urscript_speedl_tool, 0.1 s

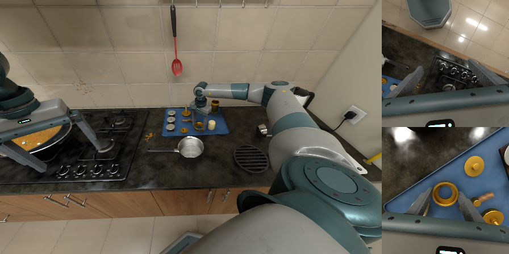R 57 578 627, 0 100 0, -80 0 60, 73. L -357 324 220, 0 100 0, -84 0 -55, 128. Head -33 43. Camera 605, 0 69 73, 100 0 0

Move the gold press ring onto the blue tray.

speedl(in_tool([0.001, 0.005, -0.004, 0.00, 0.00, 0.00]), a=5) # right
rq_move(93) # right
speedl(in_tool([0.000, 0.000, 0.000, 0.00, 0.00, 0.00]), a=5) # left
rq_move(0) # left
set_head([0.00, 0.00])
